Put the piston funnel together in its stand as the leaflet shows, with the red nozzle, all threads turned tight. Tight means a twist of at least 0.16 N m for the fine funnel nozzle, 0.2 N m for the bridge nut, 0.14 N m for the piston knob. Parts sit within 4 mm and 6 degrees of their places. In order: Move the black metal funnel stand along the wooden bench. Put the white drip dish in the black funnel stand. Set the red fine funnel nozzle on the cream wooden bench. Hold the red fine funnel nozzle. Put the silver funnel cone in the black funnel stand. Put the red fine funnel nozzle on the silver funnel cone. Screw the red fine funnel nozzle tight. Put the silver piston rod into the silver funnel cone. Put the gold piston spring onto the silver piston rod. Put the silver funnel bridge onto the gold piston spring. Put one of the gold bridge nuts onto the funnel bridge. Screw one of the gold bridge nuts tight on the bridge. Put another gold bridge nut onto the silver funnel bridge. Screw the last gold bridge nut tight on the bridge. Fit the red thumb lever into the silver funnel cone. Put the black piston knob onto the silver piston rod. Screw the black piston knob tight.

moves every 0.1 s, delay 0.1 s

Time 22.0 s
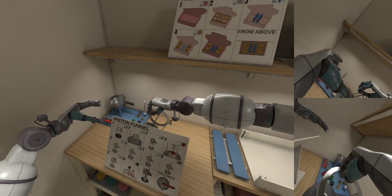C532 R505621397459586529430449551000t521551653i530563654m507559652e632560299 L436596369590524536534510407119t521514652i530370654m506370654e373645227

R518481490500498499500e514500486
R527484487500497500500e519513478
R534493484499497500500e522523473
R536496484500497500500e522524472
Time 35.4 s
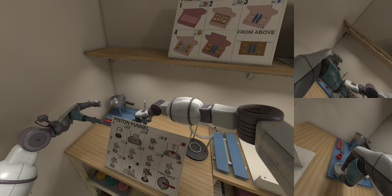C532 R486662408492600504419491558005t521540653i524576655m508554593e595574322 L436596369590524536534510407119t521514652i530370654m506370654e373645228

R500511500
R500508500
R500506500
hold
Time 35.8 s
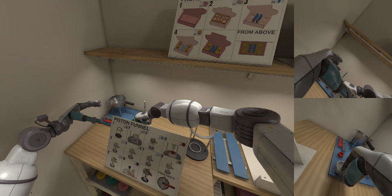C532 R486666408492600504419491558005t521540653i524576655m508554593e594577321 L436596369590524536534510407119t521514652i530370654m506370654e373645228

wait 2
Rt500504500i500497500
Rt500506500i501496500
Ri501496500
Rt500505500i501495500
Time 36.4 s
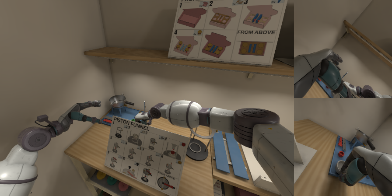C532 R486667408492600504419491558001t521543653i524574655m508554593e594577321 L436596369590524536534510407119t521514652i530370654m506370654e373645228

Rt500504500i500496500
Rt500504500i500496500
Rt500504500i500495500
Rt500502499i500498499
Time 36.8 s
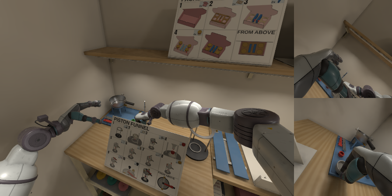C532 R486667408492600504419491558000t522548653i524570655m508554593e594577321 L436596369590524536534510407119t521514652i530370654m506370654e373645228

Rt501508497i502491497m500500497
Rt502515494i503486494m500499496
Rt502517494i503484494
Rm500500496
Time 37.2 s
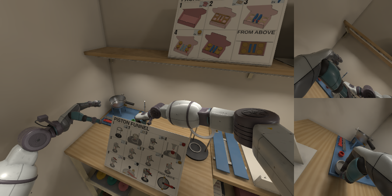C532 R486667408492600504419491558000t522550653i525568655m508554590e594577321 L436596369590524536534510407119t521514652i530370654m506370654e373645228

Ri502484494m500500496
Rm500500496
Rm500500496
R500498500
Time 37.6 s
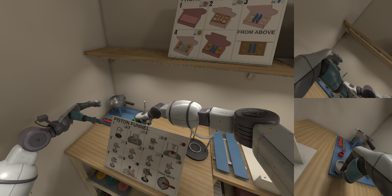C532 R486667408492600504419491558000t521550653i525567655m508554586e594577321 L436596369590524536534510407119t521514652i530370654m506370654e373645228

R500494500m500500496
R502486499e504489501
R504477497499500500500m500501497e509482500
R514472491498501499500
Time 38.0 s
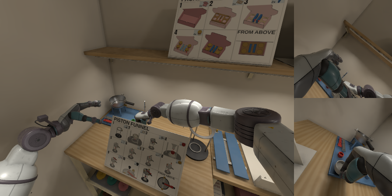C532 R487664408492600504419491558000t521550653i525567655m508554581e595575321 L436596369590524536534510407119t521514652i530370654m506370654e373645228

R528472481495503497500
R540475473494505497500m500501499
R544476468495506499500e546475479
R544480465497506501500e549478474
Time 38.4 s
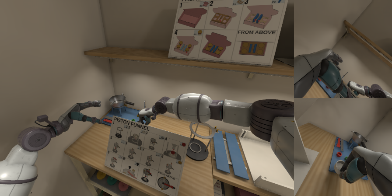C532 R497653401495600500421496561000t521550653i525567655m508555579e606566318 L436596369590524536534510407119t521514652i530370654m506370654e374645228

R542481463498507502500
R541483462498508503500
R541483461499508504500
R542484461499507504500e548492457
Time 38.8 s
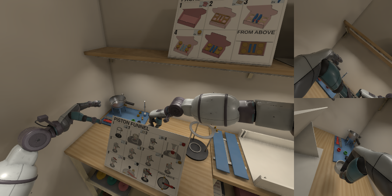C532 R514645386492600499428495569000t521550653i525567655m508556579e626559306 L436596369590524536534510407119t521514652i530370654m506370654e373645228

R542485461499507504500e545492455
R542484461499507503500e542493452
R541484461499508503500e540495449
R541483461499508504500e538495446
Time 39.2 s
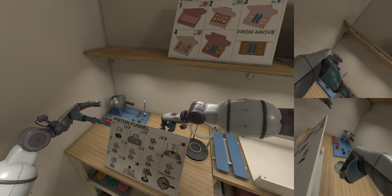C532 R530639371487599500436492576000t521550653i525567655m508556579e645556287 L436596369590524536534510407119t521514652i530370654m506370654e373645228

R541485461498507504500e535495444
R542484461499507504500e532495440
R541483461499507503500
R542488461499508503500
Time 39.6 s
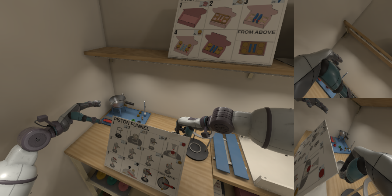C532 R547631355482598502445488583000t521550653i525567655m508556579e659554263 L436596369590524536534510407119t521514652i530370654m506370654e373645228

R544493462499508504500
R545503464500509503500
R545514466502511500500
R543525470504513498500
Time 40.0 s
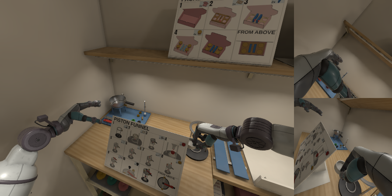C532 R564629340477597504456486589000t521550653i525567655m508556579e669554235 L436596369590524536534510407119t521514652i530370654m506370654e373645228

R540533474505514497500
R534537480505514496500
R529539486505514496500t504516495
R522540492505515496500
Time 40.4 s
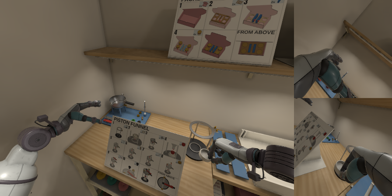C532 R581641329482597514473481594000t521550653i525567655m508556579e671556215 L436596369590524536534510407119t521514652i530370654m506370654e373645228

R511542503505516495500
R500541515505517495500e496520542
R491533526505515496500
R489522533504511497500
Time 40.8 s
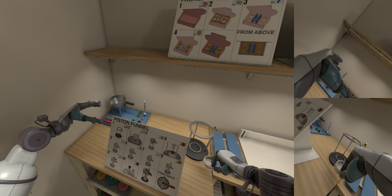C532 R587657330491597524493476597000t522550653i525567655m508556579e670561221 L436596369590524536534510407119t521514652i530370654m506370654e373645228

R490512534
R492504533
R494499532500501499500
R494499531e492504529
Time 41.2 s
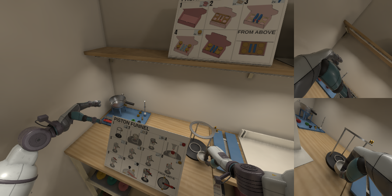C532 R584663343496596528502473596000t522550653i525567655m508556579e667568237 L436596369590524536534510407119t521513652i530370654m506370654e373645228

R494500531e492502528
R494500529
R495499523
R497500514
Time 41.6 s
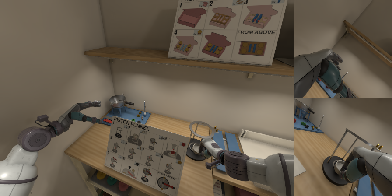C532 R581663355497596527502473596000t522550653i525567655m508556579e664569248 L436596369590524536534510407119t521514652i530370654m506370654e373645228

R499500506
hold
hold
hold
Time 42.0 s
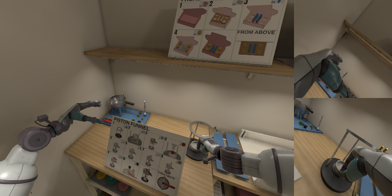C532 R580663359497596527502473596000t522550653i525567655m508556579e663570251 L436596369590524536534510407119t521514652i530370654m506370654e373645228

R500500502
R501501503
R502502504499500501500
R502504504498500501500
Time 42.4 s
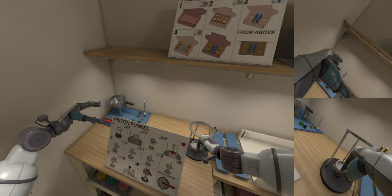C532 R581664360497596527502473596000t522550653i525567655m508556579e663570251 L436596369590524536534510407119t521514652i530370654m506370654e373645228

R501504503497500500500
R500504501496500500500
R500502501496500500500
R500502500496500500500
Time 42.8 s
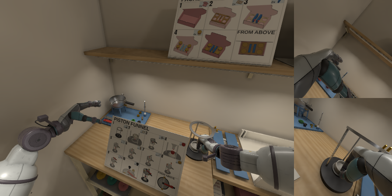C532 R581665361496597523502477597000t522550653i525567655m508556579e662569253 L436596369590524536534510407119t521514652i530370654m506370654e373645228

R500502500496500499500
R500501501496500499500
R500501502
R500501501498500500500
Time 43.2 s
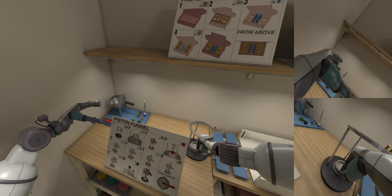C532 R581666361497598518502482598000t522550653i525567655m508556579e662568255 L436596369590524536534510407119t521514652i530370654m506370654e373646228

R500501500
hold
hold
Rt503512496i502488496
Rt501504499i501496499
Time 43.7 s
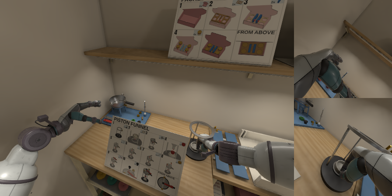C532 R581666361497599516502484599000t522550653i525567655m508556579e661568256 L436596369590524536534510407119t521514652i530370654m506370654e373646228

Rt500499500i500501500
hold
Rt500499500
Rt500499500i500500499
